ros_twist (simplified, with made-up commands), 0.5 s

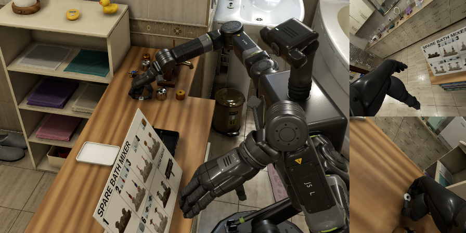R 476 -506 798, 0 0 -100, 98 -19 0, 9, tips 17 29 107, 18 63 108, 6 43 74, -10 40 66, -22 39 59. L 407 393 1214, 0 0 -100, -100 0 0, 96, tips 15 12 123, 21 -106 124, 4 -106 125, -13 -107 122, -28 -104 102. Base. Camera 579 870 1838, -14 -76 -64, -99 16 2

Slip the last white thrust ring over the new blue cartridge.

right_twist: {linear: {x: 0.001, y: 0.000, z: 0.020}, angular: {x: 0.00, y: 0.00, z: 0.00}}
right_gripper: {position: 0.000}
right_thumb: {thumb_x: 0.001, thumb_y: 0.017, thumb_z: -0.009}
right_index: {index_x: 0.003, index_y: -0.015, index_z: -0.011}
right_middle: {middle_x: 0.000, middle_y: 0.000, middle_z: -0.008}
right_ring: {ring_x: 0.000, ring_y: 0.000, ring_z: -0.009}
right_little: {little_x: 0.003, little_y: 0.003, little_z: -0.007}
left_twist: {linear: {x: 0.000, y: 0.000, z: 0.000}, angular: {x: 0.00, y: 0.00, z: 0.00}}
left_gripper: {position: 0.096}
left_thumb: {thumb_x: 0.000, thumb_y: 0.000, thumb_z: 0.000}
left_index: {index_x: 0.000, index_y: 0.000, index_z: 0.000}
left_middle: {middle_x: 0.000, middle_y: 0.000, middle_z: 0.000}
left_ring: {ring_x: 0.000, ring_y: 0.000, ring_z: 0.000}
left_little: {little_x: 0.000, little_y: 0.000, little_z: 0.000}
cmd_vel: {linear: {x: 0.000, y: 0.000}, angular: {z: 0.000}}
